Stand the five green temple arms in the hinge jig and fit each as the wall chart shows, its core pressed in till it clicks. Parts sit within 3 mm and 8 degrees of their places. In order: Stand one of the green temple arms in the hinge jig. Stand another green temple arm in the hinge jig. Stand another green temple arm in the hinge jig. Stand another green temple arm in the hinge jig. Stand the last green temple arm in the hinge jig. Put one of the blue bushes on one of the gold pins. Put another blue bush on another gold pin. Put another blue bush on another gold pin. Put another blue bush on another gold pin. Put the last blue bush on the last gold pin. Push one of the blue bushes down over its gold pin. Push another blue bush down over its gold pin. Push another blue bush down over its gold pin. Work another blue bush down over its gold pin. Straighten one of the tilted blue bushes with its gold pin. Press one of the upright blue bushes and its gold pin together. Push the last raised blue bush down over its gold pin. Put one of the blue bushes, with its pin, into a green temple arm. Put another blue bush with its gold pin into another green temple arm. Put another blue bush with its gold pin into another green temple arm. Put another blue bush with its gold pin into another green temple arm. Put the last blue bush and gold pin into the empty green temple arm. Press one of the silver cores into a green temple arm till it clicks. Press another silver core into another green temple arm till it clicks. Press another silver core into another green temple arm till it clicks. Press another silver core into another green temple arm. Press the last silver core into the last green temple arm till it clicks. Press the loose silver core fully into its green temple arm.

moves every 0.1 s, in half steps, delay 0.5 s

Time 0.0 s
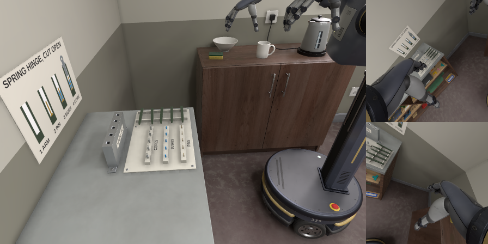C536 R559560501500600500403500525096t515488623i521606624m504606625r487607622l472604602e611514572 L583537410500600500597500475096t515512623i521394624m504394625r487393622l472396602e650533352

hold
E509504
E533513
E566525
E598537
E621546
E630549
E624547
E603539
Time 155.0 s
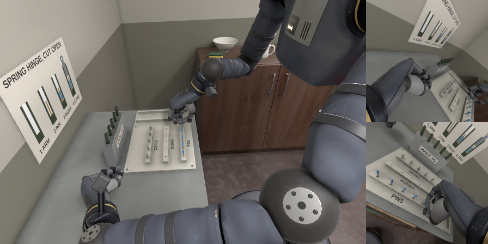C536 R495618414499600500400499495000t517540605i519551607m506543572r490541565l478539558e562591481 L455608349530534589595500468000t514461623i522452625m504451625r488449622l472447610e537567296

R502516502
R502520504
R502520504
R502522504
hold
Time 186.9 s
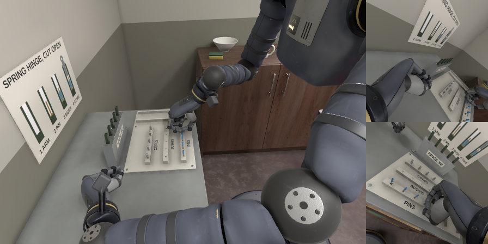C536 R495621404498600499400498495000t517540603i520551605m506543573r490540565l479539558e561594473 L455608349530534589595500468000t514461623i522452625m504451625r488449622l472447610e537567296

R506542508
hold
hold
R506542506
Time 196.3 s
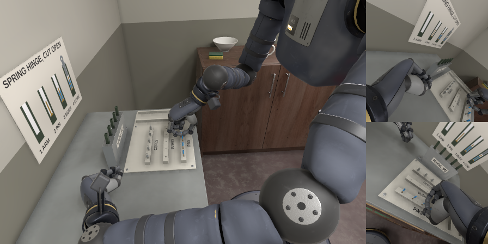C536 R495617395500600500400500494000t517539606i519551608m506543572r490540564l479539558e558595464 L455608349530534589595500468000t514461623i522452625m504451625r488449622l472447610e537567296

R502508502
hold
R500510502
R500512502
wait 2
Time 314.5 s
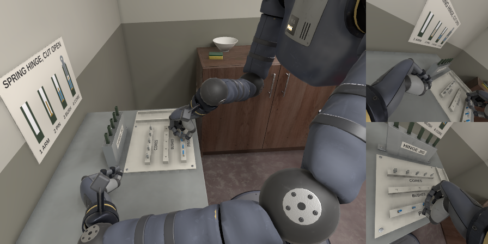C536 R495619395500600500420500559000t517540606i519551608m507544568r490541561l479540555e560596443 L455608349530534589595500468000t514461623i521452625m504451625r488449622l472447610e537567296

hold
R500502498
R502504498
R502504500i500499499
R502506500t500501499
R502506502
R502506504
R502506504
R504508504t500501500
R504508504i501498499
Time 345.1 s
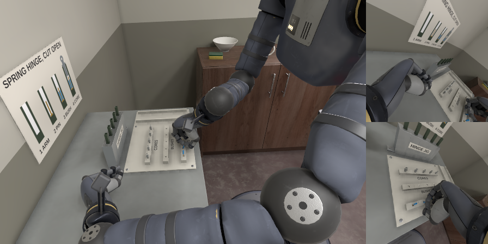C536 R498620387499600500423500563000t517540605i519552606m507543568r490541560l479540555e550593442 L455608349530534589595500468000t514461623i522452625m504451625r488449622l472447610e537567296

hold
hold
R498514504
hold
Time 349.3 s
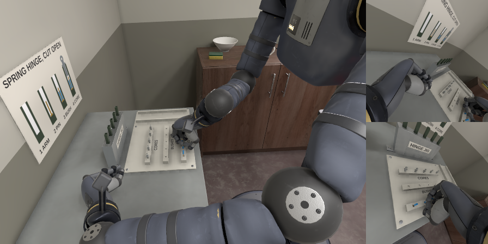C536 R497622387498600499423499564000t517540603i520553604m507543568r490541560l479540555e551594442 L455608349530534589595500468000t514461623i522452625m504451625r488449622l472447610e537567296

R500494500t500499499i500501499
R500492500t500497499i500503499e508502492
R500490498t500496500i500504500e515504487
R500488496t500496501i499506501m500500502r500500502l500500502e519502483
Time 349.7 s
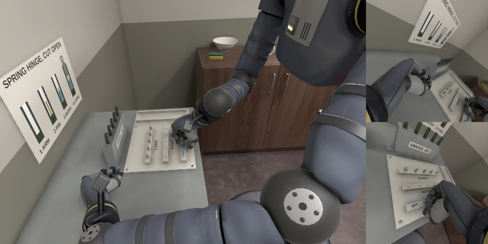C536 R497621387500600500423500563000t517540606i519552607m507543568r490541560l479540555e551594442 L455608349530534589595500468000t514461623i522452625m504451625r488449622l472447610e537567296

R500486496500502500500t501503502i500498503m499500506r500499506l500499505e521502477
R501488490500504500500i500497502e520502471
R501494490500504500500i500496501
Rt500504500i500497500
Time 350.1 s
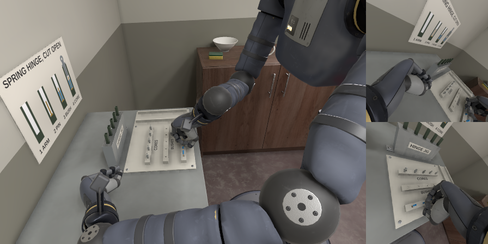C536 R497620387500600500423500563000t517538605i519554605m507543568r490541560l479540555e552594440 L455608349530534589595500468000t514461623i522452625m504451625r488449622l472447610e537567296

Rt500501499i500497499r500501499l500500499
Rt500502498m500500498r500500497l500500497
Ri501497498m500500497
Rm500500497r500500497l501500497
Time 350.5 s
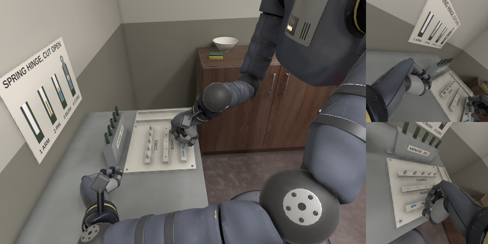C536 R497617385500600500424500565000t517540607i519554608m506543573r491540566l479539559e556594435 L455608349530534589595500468000t514461623i522452625m504451625r488449622l472447610e537567296

Rm500500497l501501498
Rm500501498r499501498
R500500496500494500500
R500498492500488502500m500500499e489498513
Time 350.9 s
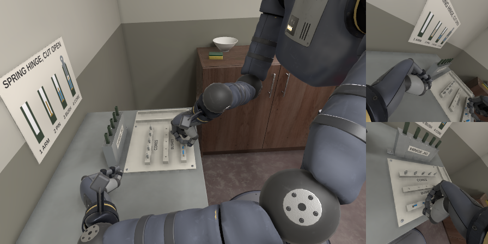C536 R497617385500600500424500565000t517541606i519553608m506543572r491540564l478539558e556594435 L455608349530534589595500468000t514461623i522452625m504451625r488449622l472447610e537567296

R501498486500484502500r500501499e475496517
R501498480500480500500e467492518
R501500474500482500500e470492508
R501502474500488500500e478492499
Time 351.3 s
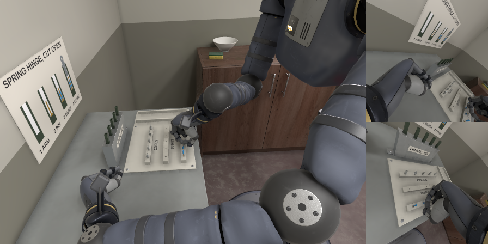C536 R497617385500600500424500565000t517541606i520552608m506544569r490540562l479540555e555594435 L455608349530534589595500468000t514461623i522452625m504451625r488449622l472447610e537567296

R501502482500492500500e484494499
R500502492e486494505
hold
hold
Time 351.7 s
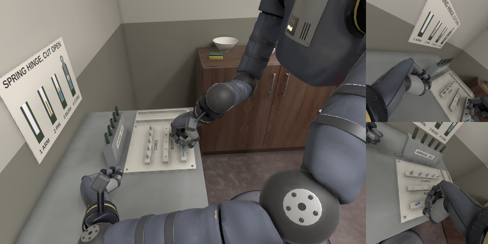C536 R497617381499600500416499554000t517541606i520552608m506544568r490541561l479540555e549593438 L455608349530534589595500468000t514461623i522452625m504451625r488449622l472447610e537567296

hold
hold
hold
R500502500e492498502
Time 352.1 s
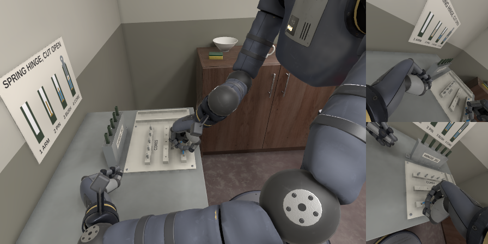C536 R497617378499600500413499550000t517541606i520552608m506544568r490541561l479540555e547592438 L455608349530534589595500468000t514461623i522452625m504451625r488449622l472447610e537567296

R500504500e486496507
R500506502e486496509
R500506502e488496509
R500508502e488496509
R500510502e490496507
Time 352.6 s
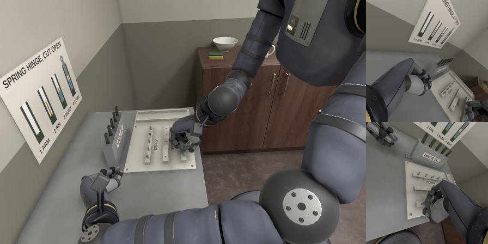C536 R497617378499600500413499550000t517541606i520552608m506544568r490541561l479540555e546592438 L455608349530534589595500468000t514461623i522452625m504451625r488449622l472447610e537567296

Re496498504
hold
hold
hold
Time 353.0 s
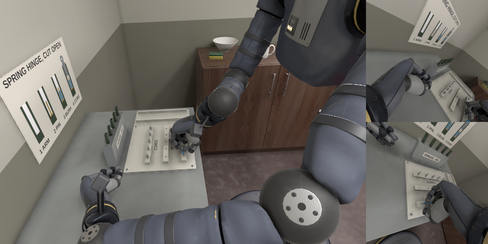C536 R497618378499600500413499550000t517541605i520552607m506544568r490541561l479540555e543591440 L455608349530534589595500468000t514461623i522452625m504451625r488449622l472447610e537567296

hold
R500514502
R502516502
R502518502
R502522502
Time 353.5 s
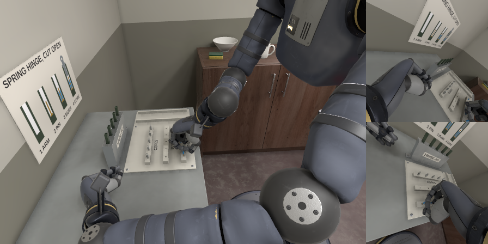C536 R497618378499600500413499550000t517541605i520552606m506544568r490541561l479540555e542590441 L455608349530534589595500468000t514461623i522452625m504451625r488449622l472447610e537567296

hold
R502518504
hold
R502516502
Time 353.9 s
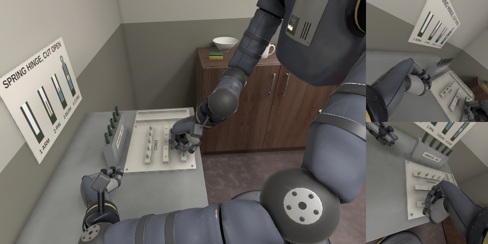C536 R497619378499600500413499550000t517541605i520552606m506544568r490541561l479540555e542590441 L455608349530534589595500468000t514461623i522452625m504451625r488449622l472447610e537567296

hold
hold
R500516502
R500518504
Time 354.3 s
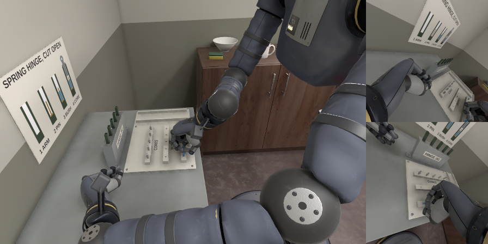C536 R497620378499600499413499550000t517541604i520552606m506544568r490541561l479540555e543590441 L455608349530534589595500468000t514461623i522452625m504451625r488449622l472447610e537567296

R500520504
R500520504
R502520504
hold
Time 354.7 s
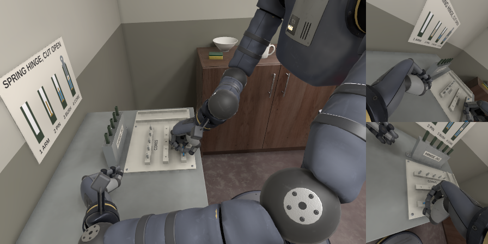C536 R497620378498600499413499550000t517541604i520552606m506544568r490541561l479540555e543590441 L455608349530534589595500468000t514461623i522452625m504451625r488449622l472447610e537567296

Li500498500
hold
hold
R502522504
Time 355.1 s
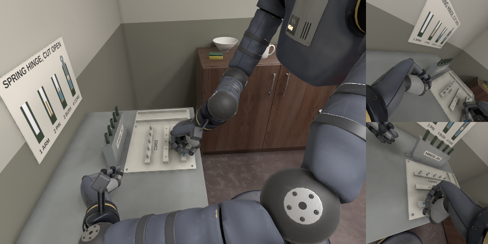C536 R497621378498600499413499550000t517541604i520552606m506544568r490541561l479540555e543591441 L455608349530534589595500468000t514461623i522452625m504451625r488449622l472447610e537567296

R502526504
R502528504
R502530504
R502532504t500499503i499500503m500500506r500499505l500499504
R502534504t500500503i499499503
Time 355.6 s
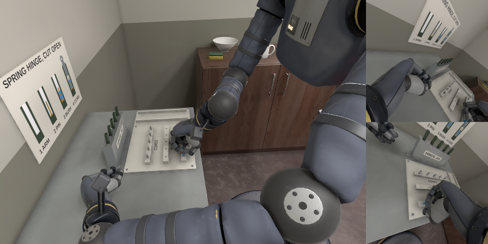C536 R497621378498600499413499550000t517541604i520552605m506544568r490541561l479540555e543591441 L455608349530534589595500468000t514461623i521452625m504451625r488449622l472447610e537567296

R502536506
R502538506
Li501497500
hold
